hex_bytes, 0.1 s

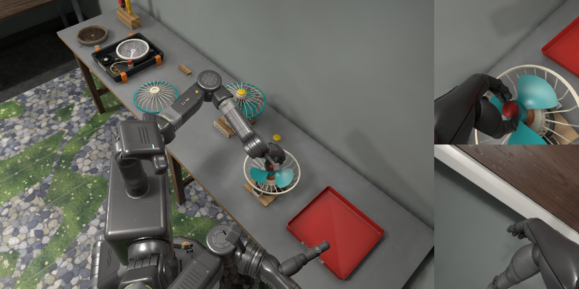R 225 620 161, 98 -12 16, 16 -2 -99, 96, tips 15 -12 123, 21 106 124, 4 106 125, -13 107 122, -28 104 102. L 245 1123 736, 1 100 -1, -82 1 -57, 37, tips 15 -21 124, 24 -72 125, 7 -73 125, -10 -41 66, -22 -40 58. Base. Camera 1298, 1 80 60, 100 -1 0

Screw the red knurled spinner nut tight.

8008008008008008000008008008008008008008008008008008008008008008008007FF7FA7FD7F65709E8800800800800800800800800800800800800800800800800800800
